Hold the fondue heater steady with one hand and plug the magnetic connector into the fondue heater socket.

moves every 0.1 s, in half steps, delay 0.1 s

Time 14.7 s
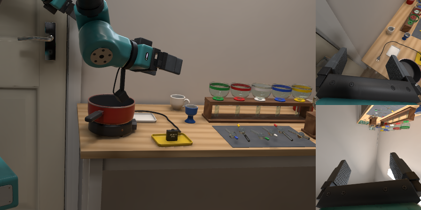C517 R510555510582529549444524580094 L427537628556554562564520425094

hold
R501504503492498498500 L503504497
R504510508480492496497 L506508494500502500494
R508518513465486493500 L513516487497504501500
R511526518451480490500 L516522482497504501496
R512530521445474489500 L519526481498504499500
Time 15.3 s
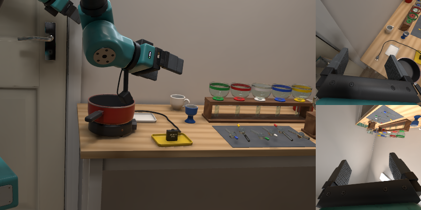C517 R512558512580535548440541569091 L429539626557555561562519424084

R512530521445470489496 L519526479498504499496
R514530523447466489500 L519526479497504501500
R514530523447464489500 L519526479497506501496
R512532523449462488500 L519526479497506501500
R512532523451460489496 L519526479497504501497
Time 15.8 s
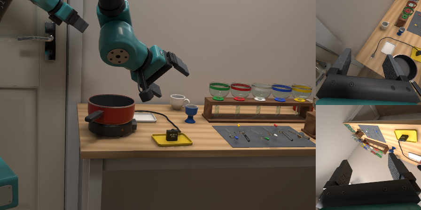C517 R515566518570552549434572519087 L435547620560556557559518421076

R512530523454458487500 L519528479498504499500
R514530523456454488500 L519528479498506499496
R514530523460452487500 L519526481497506501500
R513532525463448486496 L519526479496506501496
R511530525465448485500 L519526479
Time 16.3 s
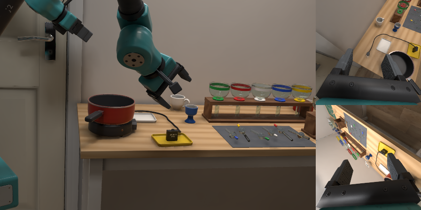C517 R519575525556565551448576461079 L440554615562558553555517418065

R511530525467446485500 L519526479497504501500
R511530525471444485500 L519526481497506501500
R513530525476444484496 L519526479497506501495
R510524522480452485500 L516522482497504501500
R508518515487464489500 L511518487497504501500
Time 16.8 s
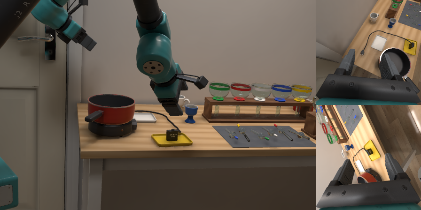C517 R522583531539572557490565425075 L445561609564560549551515415060

R505514510490472491500 L507512490
R505514510492474491500 L509512492498502499500
R505512510492474491500 L509512492497502501497
R507514511495476490497 L507512492499502502500
R508516513495474490500 L507512492500502500500
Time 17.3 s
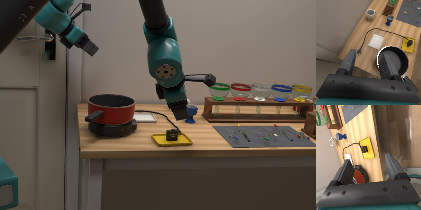C517 R523587534530575559517557419075 L447564607564561546549514414057

R508518515497474491500 L509514492498502499500
R508516515496474492500 L509512492497502501500
R507518517495470490500 L509514490497504501496
R507522519495464488500 L510516489
R510526522494462486500 L512520489498502499500
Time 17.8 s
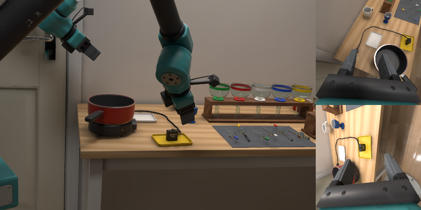C517 R525592539521575562543550425072 L450568604565562543546513412053

R509526524495458484497 L514520490498502499496
R507530525497452482500 L514524488496504501500
R507530523500448479495 L515526486496504501495
R503530524504444476500 L517530487494502498500
R500530525506442475500 L516532488494502498500
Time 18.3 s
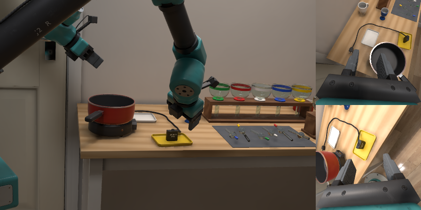C517 R527600545506575566579537451066 L454575601566563540544510411044

R498528525510442474500 L514534494492502498500
R497526522513444473497 L513534498492500498497
R493530523515444471500 L510536501492500498500
R490534526519448474500 L510534503494498498500
R490534526517456478500 L508530502496498501500
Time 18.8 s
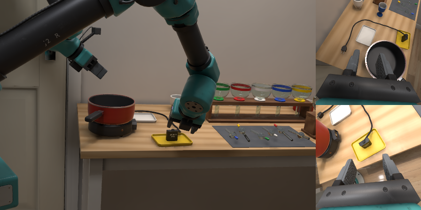C517 R526608552486568572599516504063 L457584600568564535544502410041

R490530524516464482500 L506524502496500501500
R492524518513472485500 L503518503
R494518511509482490500 L504512501498500499500
R496508505 L502506501
R499502502
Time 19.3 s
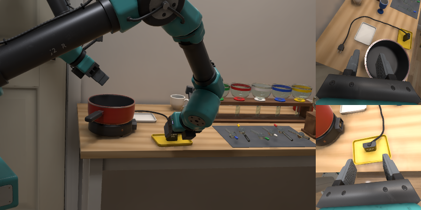C517 R524615557475561575595501531063 L459589600568565533544500410041

hold
L500500500
R499502504501500498497 L502504501499500502496
R496506518501502498500 L505516504
R495512534500506500497 L513530506499498504494
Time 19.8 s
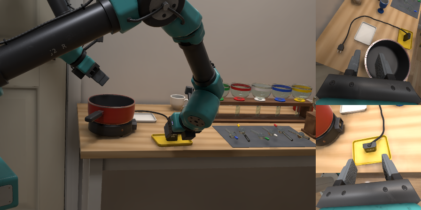C517 R524615558476561575595500531060 L459590601568566533544500410037

R492518550500508500500 L518546508496498505500
R490522556500506500496 L518554508496498505493
R489520547 L511548506498498506500
R492516533500502500500 L504536501499500504500
R495512522 L500524500499500504500
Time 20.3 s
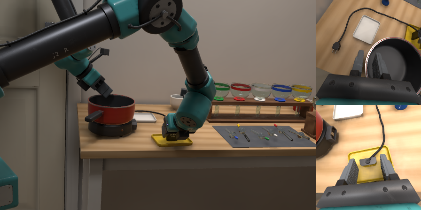C517 R521620570479561576596500527053 L463602602564570533546500411025

R495510515 L498516499
L500506500
R499500502 L500502500500500500497
L500500500
R502500501500500500460 L500500500500500500478
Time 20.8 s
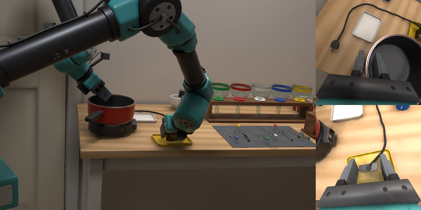C517 R521621573479561576597500526053 L463605602563571532546500411022

R500500500500500500460
R500500500500500500460
R500500500500500500460
R500500500500500500490
R500500500500500500490
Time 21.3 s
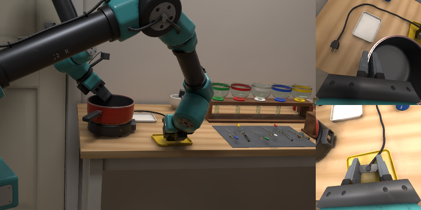C517 R521621573479561576597500526037 L463605602563571533546500411007

R500500500500500500490
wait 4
R501478498492508506500
R501458498482516511500
R495456503474522515500
R489468507469526519500
R484476510468528521500
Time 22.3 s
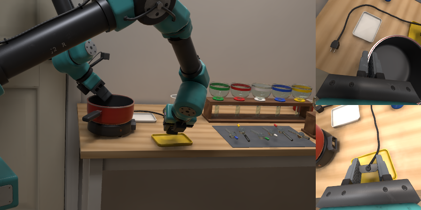C517 R520615573482568571598510515037 L463605602563570533546500411007

R479486512466528521500
R477494514466528521500 L500500500
R474498515465530523500
R473500512464532522500
R470502514461534523500
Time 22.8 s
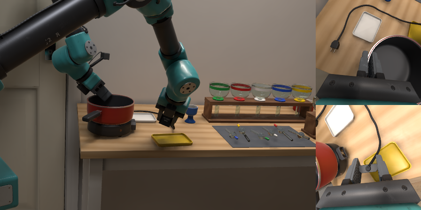C517 R515611576483584551594529483037 L463605602563570533546500411007

R469504517459536524500
R467506519457538528500
R468508521455540530500
R470514522455540530500
R474520523455540530500
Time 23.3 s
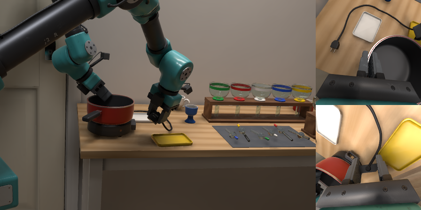C517 R506612580473594522572535441037 L463605602563570533546500411007

R477526524455540530500
R479532527455540530500
R481534527455538528500
R484532524460534525500
R486526519468528521500
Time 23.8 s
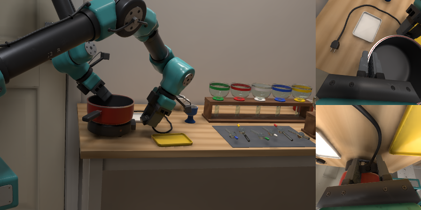C517 R500619587452588496536516408037 L463605602563570533546500411007

R489520513478522516500
R493514510484516512500
R496508505491508508500
hold
hold
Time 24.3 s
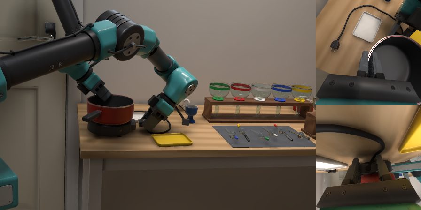C517 R498624591440579489518499402037 L463605602563570533546500411007

R492508498
R485512493501500503500
R483510493
R483510494
R482510496
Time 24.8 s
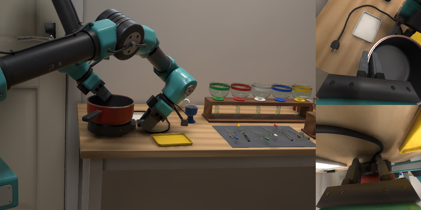C517 R496624590439579489518499402037 L463605602563570533546500411007

R482510496
R482510496501500503500
R484510497
R486510498
hold
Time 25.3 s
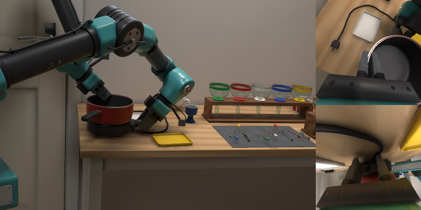C517 R494624589439578489517499402037 L462605602563571532545500411007

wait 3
R490506499
R492504499
hold
R492504499
R494504500
hold
R494506500
R494506498
R494504498
R494502500
R494504500
hold
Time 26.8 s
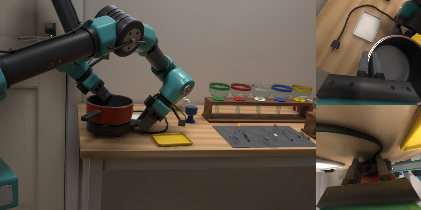C517 R494624589439578489517499401037 L462605602563571532545501411007

R493506502
hold
R493508502
hold
R494510500
R494508498
R493506496
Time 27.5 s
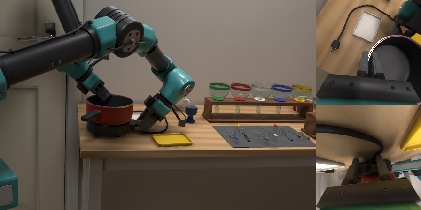C517 R494624589439578488517499401037 L462605602563571532545501411007

R493504496500498500500
R493500496497498501500
R494504498
R494506500502498501500
R495506503504498501500
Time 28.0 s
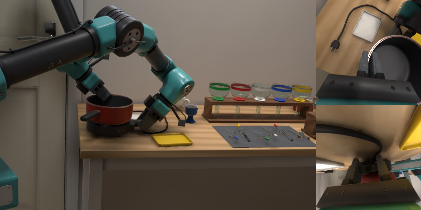C517 R494624589439578488517498402037 L462605602563571532545501410007

R495504503506500500500
R493502502
R494500500504498501500
R494498498
R494500498500498500500
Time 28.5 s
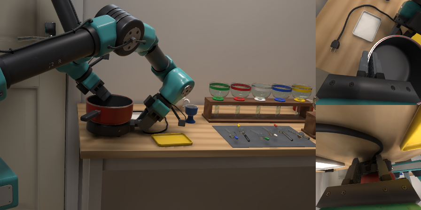C517 R494623589439578489517500401037 L462605602563571532545501411007

R494500498
hold
hold
R495500496
hold
R496498499502498501500
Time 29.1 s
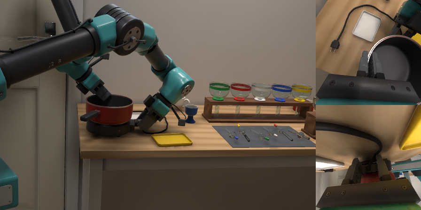C517 R494623589439578489517500401037 L462605602563571532544501410007

hold
R496498501
R496496501
R493496502
R494498504
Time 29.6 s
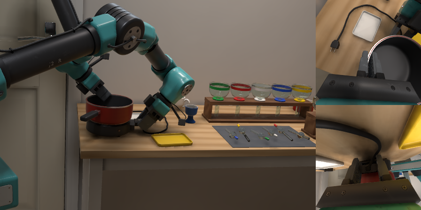C517 R494623589439578489517500402037 L462605602563571532544501410007

R494500504
R494502504
R494504504
R494504504
R493506502
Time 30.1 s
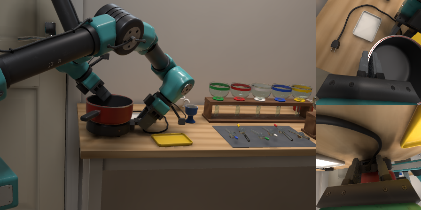C517 R494622590439578489518500402037 L462605602563571532545501411007

hold
R494506500
R494508500
R494510498
hold
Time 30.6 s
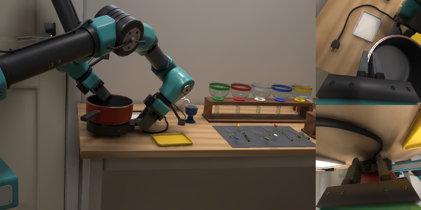C517 R494623590438578489517500402037 L462605602563571532545501411007

R495508496
hold
R496506494
R496506494
R496506492
R496508492
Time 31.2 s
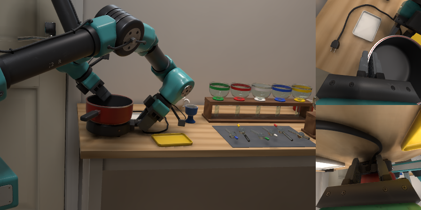C517 R494624589439578490517500401037 L462605602563571532544501410007

R496506492
R496504492
hold
hold
R496502494
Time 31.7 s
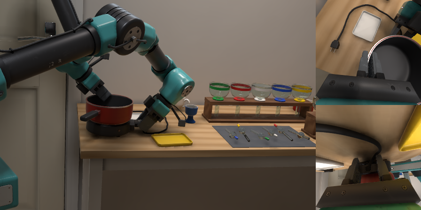C517 R494624588439578490517500401037 L462605602563571532544501410007

R495500496
hold
R496498501
R496496501
R495494503
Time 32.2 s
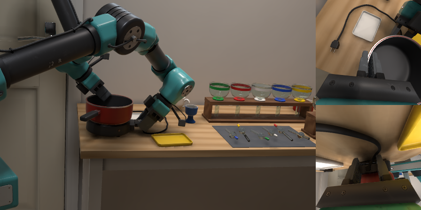C517 R494623588439578489517500402037 L462605602563571532544501410007

R495494503
R495496503
R494498504
hold
hold
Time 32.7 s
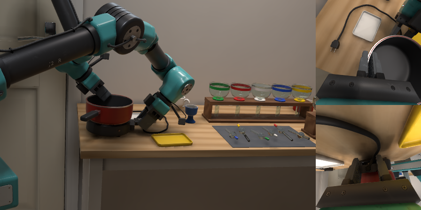C517 R494622589439578489518500402037 L462605602563571532545501411007

R494502504
hold
R494502504
R492504504
hold
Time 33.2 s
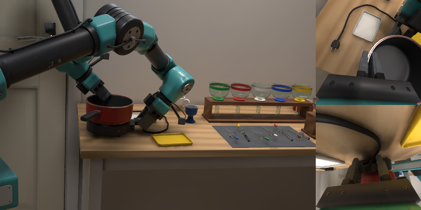C517 R494622590439578489518500402037 L462605602563571532545501411007

R494506500
R495506503
R495508503
R494508500
R494506498
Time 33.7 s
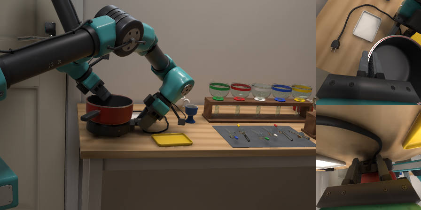C517 R494623590438578489518500402037 L462605602563571532545501411007

R495506496
hold
R497506497
R497506497
R496506494
hold
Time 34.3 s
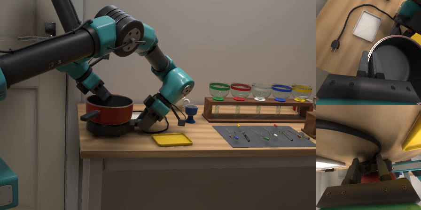C517 R494624590438578489517500402037 L462605602563571532545501411007

R496506494
R496506492
R496508492
R496506494
R496506492
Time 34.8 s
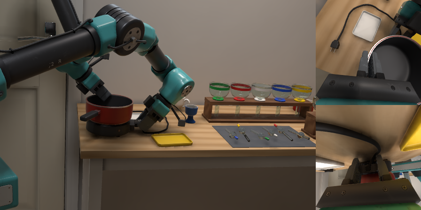C517 R494624589439578490517500401037 L462605602563571532544501410007

hold
R496504494
hold
R496502494
R495500496
hold
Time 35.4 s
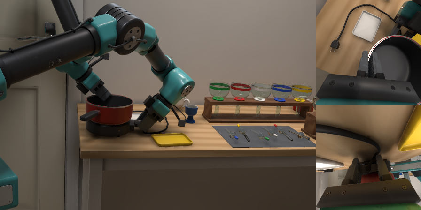C517 R494624588439578490517500401037 L462605602563571532544501410007

R496498501
R496494501
R495496503
R494496504
R494498506
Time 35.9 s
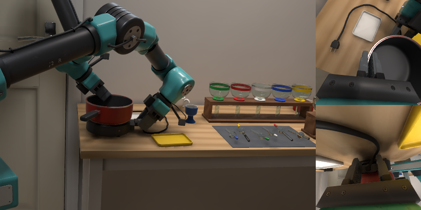C517 R494623588439578489517500402037 L462605602563571532545501410007

R494502506
hold
R496504501
R496506501
R494508498
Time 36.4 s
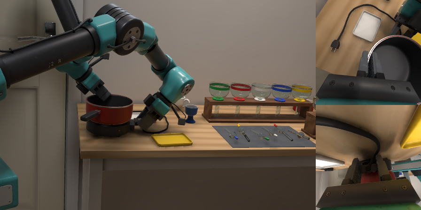C517 R494623589438578489518500402037 L462605602563571532545501411007

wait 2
R496504499
hold
R497504497
R495502496
R494502498
hold
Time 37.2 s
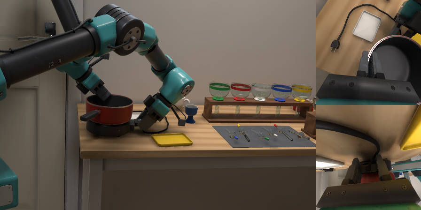C517 R494623589439578490517500401037 L462605602563571532544501410007

R496500499
hold
R496500501
hold
R496498501
R495498503
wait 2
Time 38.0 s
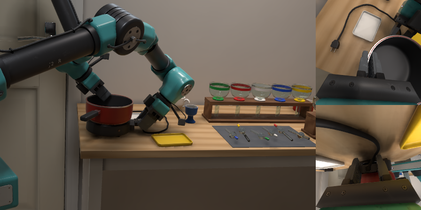C517 R494623589439578489518500402037 L462605602563571532545501410007

R495502503
hold
R496502501
R496504499
hold
R494506498
R495504496
hold
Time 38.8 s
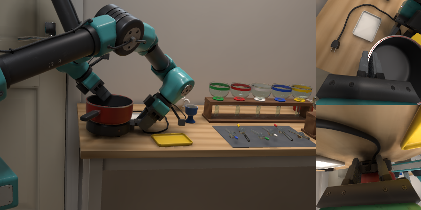C517 R494623589438578489517500402037 L462605602563571532545501411007

R497504497
R497502497
hold
R495500496
R496498499
R496496501
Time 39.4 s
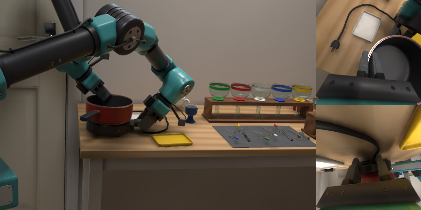C517 R494623589439578490517500401037 L462605602563571532544501410007

R496502501
R496504499504500501500
R496504499
R496502499504498501500
R496500501506498502500
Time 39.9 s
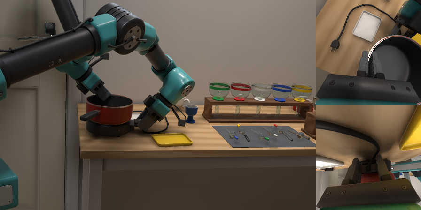C517 R494623589438578491517502401037 L462605602563571532544501410007

hold
R495498503
R494498504
R494498504500498500500
R495502503498498499500
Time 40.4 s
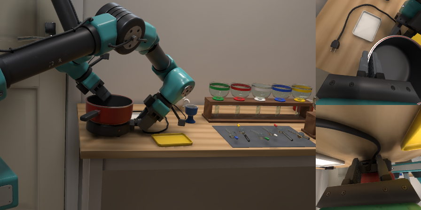C517 R494623589438578492517504402037 L462605602563571532545501410007

hold
R495504503
R496506501
R494506498
R495506496
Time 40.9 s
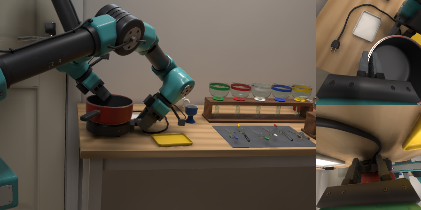C517 R494623590438578491518503402037 L462605602563571532545501411007

R496506494
R497506495
R497506495
R498504493
R496502492
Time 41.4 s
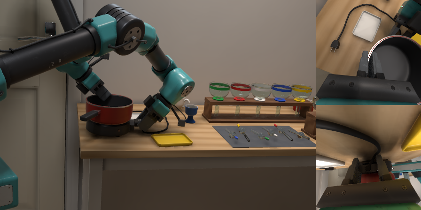C517 R494623589438578491517503402037 L462605602563571532544501410007

hold
R497502497
hold
hold
R511494499504500499500
R528486503505500497500
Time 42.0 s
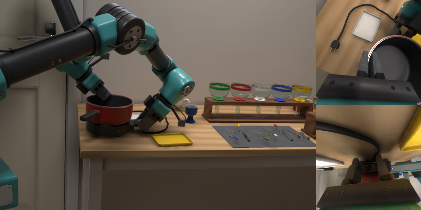C517 R494623589438578492517503402037 L462605602563571532544501410007

R550478508503500490500
R563474514500502481500
R561476513500504479500
R549482511500502481500
R537486508500502485500
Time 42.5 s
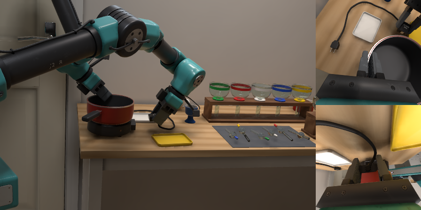C517 R508617591448585494516503401037 L463605602563570533545500411007

R525490506501502490500
R516494503
hold
hold
hold
R488504498498500506500
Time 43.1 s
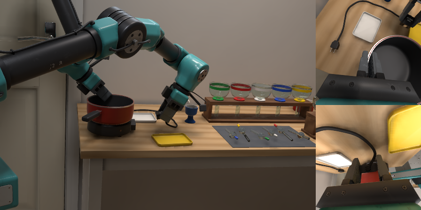C517 R513616592454588495515502401037 L463605602563570533545500411007

R475510494498498512500
R461518492496498518500
R451524489497498522500
R451528489498498520500
R457526490498500514500
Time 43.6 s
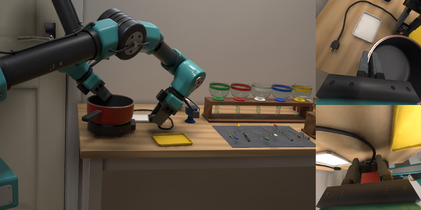C517 R505619591443582492516502401037 L463605602563570533545500411007

R468522494498500508500
R478518497
hold
hold
R500500500
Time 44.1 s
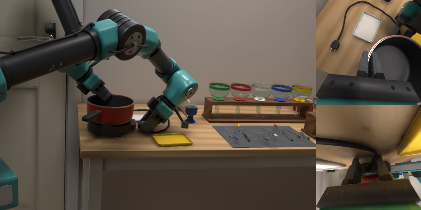C517 R497625589438578491517502401037 L463605602563570533545500411007

hold
hold
R496502501498500499500
R491502501496500499500
R489502501
R490502499
